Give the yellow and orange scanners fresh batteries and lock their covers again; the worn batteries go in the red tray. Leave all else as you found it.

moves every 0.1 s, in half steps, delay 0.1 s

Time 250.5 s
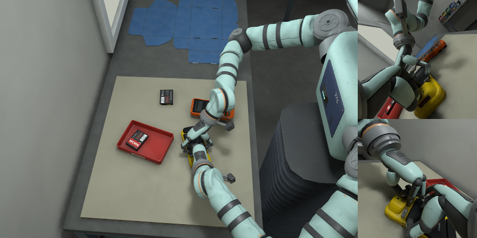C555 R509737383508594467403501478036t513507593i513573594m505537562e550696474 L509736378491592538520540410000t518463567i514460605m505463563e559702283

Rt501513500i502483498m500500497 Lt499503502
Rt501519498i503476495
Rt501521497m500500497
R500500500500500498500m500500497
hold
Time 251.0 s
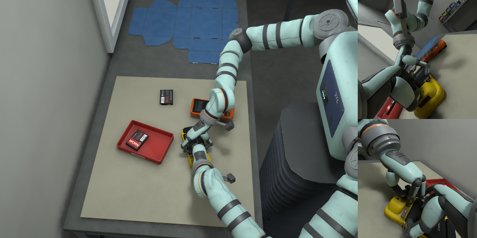C555 R509737383508594467403501478036t513506594i513572595m505537559e550696474 L509736379491592539520540410000t518463567i514460605m505463563e559702283

R500502500m500500497
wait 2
Rt502530492i504470489m500500498 Li500502499
Rt502533490i504468487
Rm500501498
Rt503533490 Lt500503503i500501500
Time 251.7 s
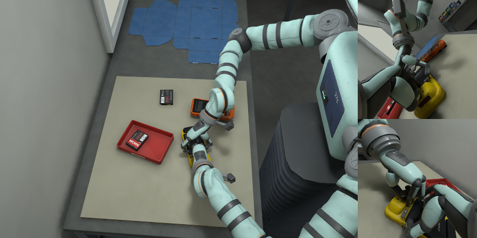C555 R509737383509594467403501477036t512507595i512573595m505537554e550696474 L509736378491592538520539410000t518463567i514460604m505463563e559702283

Ri506467487
Rt504533489
hold
hold
hold
Rt503537486i506464483
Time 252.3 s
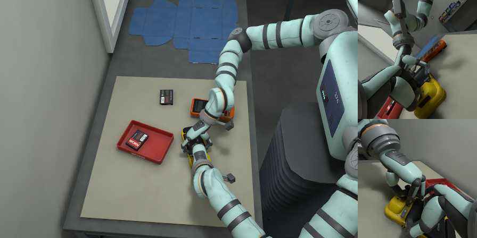C555 R509737384509594467403502477036t513508595i513573595m505538553e550695474 L509736379491592539519540410000t518463567i514460605m505463563e559703283

Rt504540484i507461480
Rt504540483i507461479 Lt499503503
hold
R498504500500502500500
hold
hold
Li500501499
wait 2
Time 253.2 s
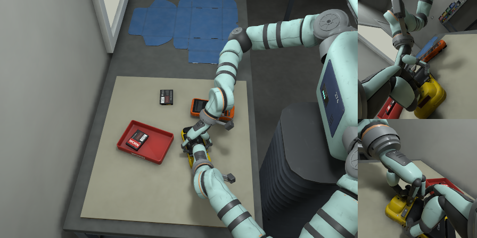C555 R509736384511594468403503477035t513509596i513574595m505538553e550695474 L509736379490592539519540410000t518463567i514460604m505463563e559703283

hold
Li500501499
Li500501499
Li500501499
Li500501499
Lt500503504i500501499
R498500500 Li500501499
R496496500500502500500 Li500500499
R496490500 Li500500499
R496486500 Li500500499
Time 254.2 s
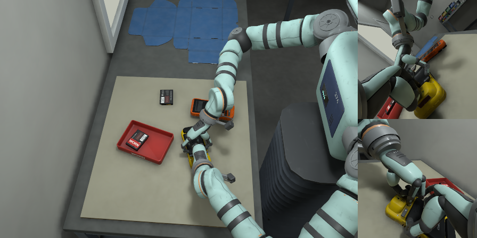C555 R509736384511594468403504477035t513509596i513574595m505538553e550695474 L509736378491592538520539410000t518463567i515460604m505463563e559702283

R496484502500502500500t504539481i507459479 Li500499499
R498482502 Li500499500
R498484504t505537481i506466482 Lt499504504i499498500
R498492502t504517489i502487498
Rt500486504i497512512m500499510 Li499497500
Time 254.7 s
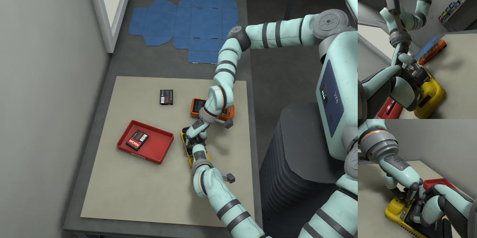C555 R509734384511594468403504478000t514536586i518542579m505538553e549693474 L509736378491592538519539410000t518463567i514460604m505463563e559702283

Rt500489503 Li499497500m500501499
Rt500493501 Li499496500
Ri499507503m500500502 L502522502i499496500
Ri499502501 L500498500500500500500i499496500
Li499495500
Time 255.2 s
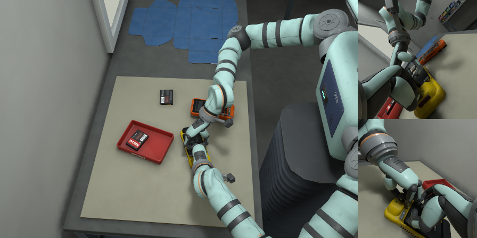C555 R509733384511594468403504478007t514526590i515554592m505537562e549693475 L509736378491592538520539410000t518462567i514459605m505464562e559702283

Ri500499500 L500502502i499495500
R504496500 Li499497501
hold
Rt500498500i500501500 Lt500502502
R500492508500500504500t500493500i499507499 L502498502t500501501i500499500
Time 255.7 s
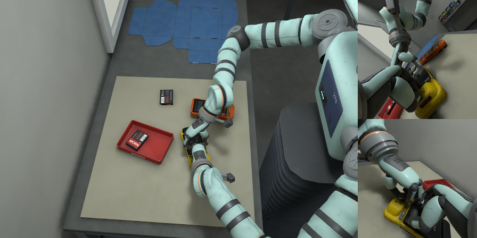C555 R508733384511594468403504478007t514526590i515554592m505536562e549693475 L508736378491592538520539410000t517464569i514459605m505464562e559702283

R500484516500500508500t499488501i498512499 L502490500
R500484522502498508500t498485502i498516501 L504476496
R498488526508498506500t499483508i499517509 L510462492502498500500t500499498i500502500
R498492528510500504500t500484511i500517513 L512462480t500498498
R496494528510500502500t502486510i500509510 L512470468
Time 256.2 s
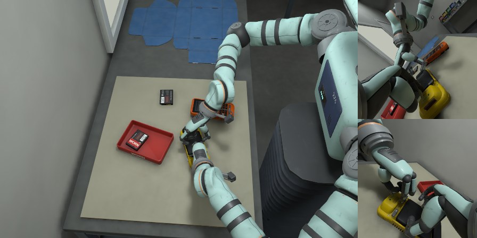C555 R507731388506595471403499477032t513509594i512571595m505536562e550691478 L509731377490592538520539410000t517465570i514458605m505464562e559699281

R496494528510500502500t501492506i500505504 L512476464t500499499
R496494526510500502500t499497502 L510476464
R498496520508500502500 L508482474
Rt499500500
R502498502
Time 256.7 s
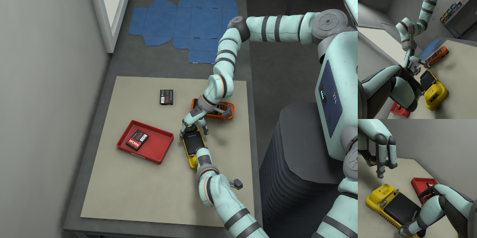C555 R506730396504598479403499477051t513496604i512583605m505536562e550688481 L511725368490592539521540411000t517463568i514460604m505464562e564694273

hold
hold
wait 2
R506498500
hold
hold
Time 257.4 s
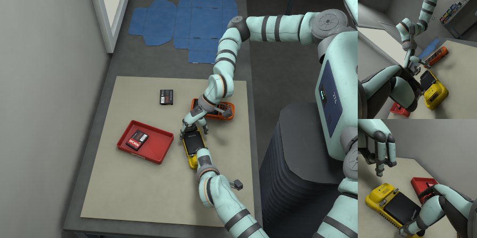C555 R506730396504598480403499477051t513496604i512583605m505536562e550688481 L511725368490592539520540411000t517463568i514460604m505464562e564694273

hold
Lt500499503i499496502m500500502
Lt499503519i499482504m499498514
Lt497520534i500465503m498487531
Lt496541531i503459499m498460539
Lt497543516i504469496m499451527
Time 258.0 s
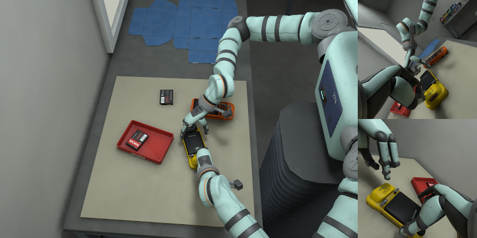C555 R506730396504598480403499477051t513496604i512583605m505536562e550688481 L511725368490592539520540411014t515473595i514435608m504458586e564694273

Lm500465510
Lt500513498i502493498m501480501
Lt500505499
hold
hold
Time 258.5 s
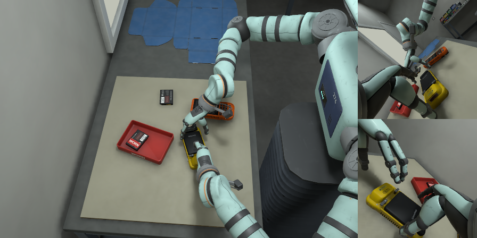C555 R506730396504598480403499477051t513496604i512583605m505536562e550688481 L511725368490592539520540411081t513510603i518411604m504411606e564694273

Rt500499500i500501500
Rt500497500i500503500
Rt500495499i500505499
Rt500495499
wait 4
Le494488500
Le482454494
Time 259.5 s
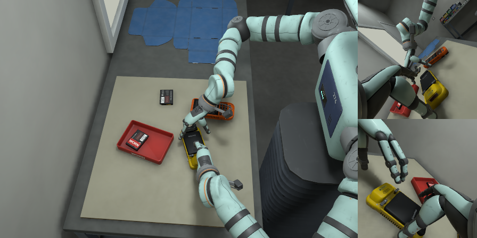C555 R506730396504598480403499477061t512489603i512588604m505536562e550688481 L511725368490592539520540411081t513511603i518411604m504410606e564694273

Le472428492
Le472422496
Le474428502
Le476436508
Le478446510
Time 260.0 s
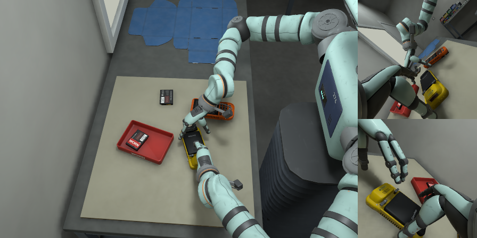C555 R506730396504598480403499477061t512489603i512588604m505536562e550688481 L511725368490592539520540411081t513511603i518411604m504410606e558676272

Le480452512
Le482460514
Le484466514
hold
hold
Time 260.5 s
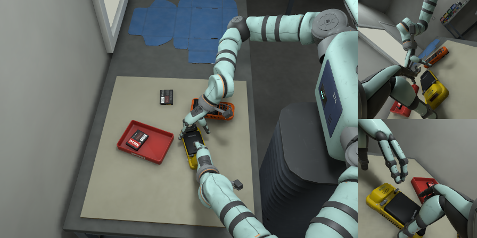C555 R506730396504598480403499477061t512489603i512588604m505536562e550688481 L511725368490592539521540411081t513511603i518411604m504410606e554663274

hold
hold
hold
Le502514498
Le508530494
Le510540494
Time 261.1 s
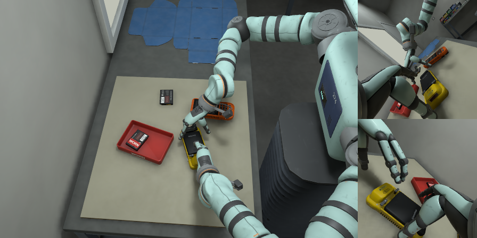C555 R506730396504598480403499477061t512489603i512588604m505536562e550688481 L511725368490592539520540411081t513511603i518411604m504410606e554663274

Le512544492
Le514552494
Le516552494
R498494512494500498500t500505501i500495501 L500498506502492496500e510544500
R494494528482500496500 L498500516506478488500
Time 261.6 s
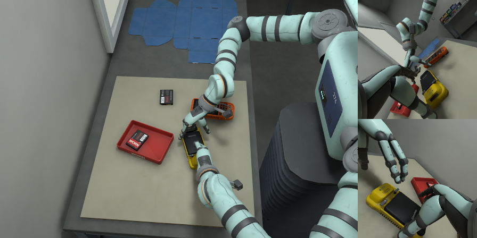C555 R506730396504598480403499477061t512489603i512588604m505536562e550688481 L511725368491592539520540411081t513511603i518411604m504410606e558675272

R490490540476500494500t500506501i500495501 L498500524508470484500
R490490544474500494500i500497501 L498500524508468484500e480474514
R490490544472500494500t501520502i501481502m500500499 L500498524510468482500e496518508
R490490540474498494500t500502500i500497500m500501500 L500498524510468482500
R492492528480500496500t501517500i501485500m500500499 L498500522510468484500
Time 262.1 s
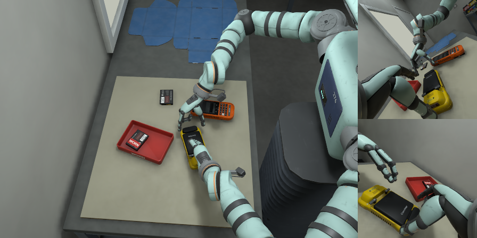C555 R504728403509592462403500477049t513497605i512581606m505536562e558689493 L510726373493590542545541420081t513511603i518411604m504410606e556675274

Rt502537492i503465492m500500498 L496500518510468484500
R500496502t500494499i500507499m500500501 L496500520510466484500
L496500522508466482500
L496500520508466482500
L496498522510468484500
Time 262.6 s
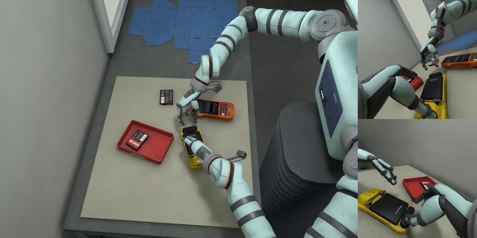C555 R502727408511587451403500477031t513510605i513570607m505537562e562689497 L509726379494587549576536445081t513511603i518411604m504410606e560696278

L498498522510468484500
Rt500498500 L498500522508468484500
L498502522508468484500
L498500522510468484500
L498500522510468484500
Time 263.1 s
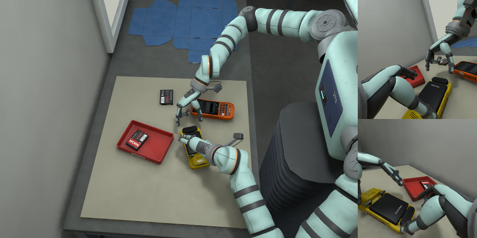C555 R502727408511587451403500477047t513499605i513579606m505537563e562689497 L507727385492584554593525474081t513511603i518411604m504410606e562711289

L498500520508468484500
L498500522508468482500e494528552
L498500522508468482500
L498498522508468484500
L498498522508468484500
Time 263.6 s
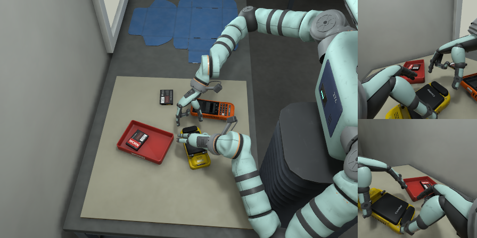C555 R502727408511587451403500477047t513499605i513579606m505537563e561689497 L506727392489581558599509506081t513511603i518411604m504410606e562721303

L500500516506476488500
L502498506
hold
hold
hold
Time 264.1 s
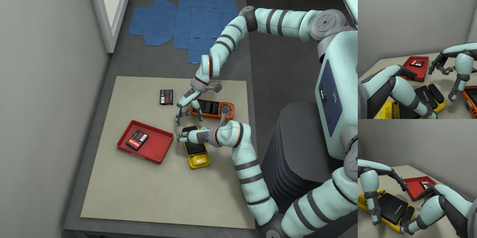C555 R502727408511587451403500477047t513499605i513579606m505537563e562689497 L505728395486579560597500523081t513511603i518411604m504410606e563725312

hold
Le490492492
Le466464472
Le446436456
Le440420456
